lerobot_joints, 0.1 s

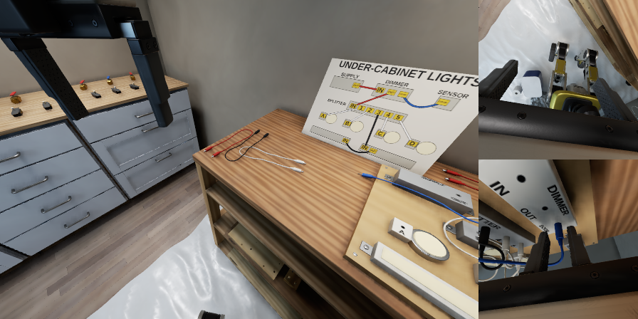R joints 98 68 -109 53 -111 100 -61, 362 -674 76, -42 -41 -81, 70 -71 0, 26. L joints -13 136 53 116 -36 94 -124, 285 188 314, 0 0 -100, 0 -100 0, 110. Torso joints 397. Base. Head 8 41. Camera 123 12 398, 75 11 -66, 15 -99 0
{"right_j1.pos": 97.9, "right_j2.pos": 67.9, "right_j3.pos": -109.5, "right_j4.pos": 52.9, "right_j5.pos": -111.4, "right_j6.pos": 99.9, "right_j7.pos": -61.5, "right_grip.pos": 24, "left_j1.pos": -13.1, "left_j2.pos": 136.1, "left_j3.pos": 53.5, "left_j4.pos": 115.5, "left_j5.pos": -35.8, "left_j6.pos": 93.6, "left_j7.pos": -124.5, "left_grip.pos": 100, "t1.pos": 396.9, "forward.pos": 0.0, "left.pos": 0.0, "turn_left.pos": 0.0, "pan.pos": 8.5, "tilt.pos": 41.1}

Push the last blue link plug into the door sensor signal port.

{"right_j1.pos": 101.5, "right_j2.pos": 67.2, "right_j3.pos": -108.2, "right_j4.pos": 54.3, "right_j5.pos": -112.2, "right_j6.pos": 103.9, "right_j7.pos": -61.7, "right_grip.pos": 24, "left_j1.pos": -13.1, "left_j2.pos": 136.1, "left_j3.pos": 53.5, "left_j4.pos": 115.6, "left_j5.pos": -35.9, "left_j6.pos": 93.6, "left_j7.pos": -124.5, "left_grip.pos": 100, "t1.pos": 396.9, "forward.pos": 0.0, "left.pos": 0.0, "turn_left.pos": 0.0, "pan.pos": 8.5, "tilt.pos": 41.1}
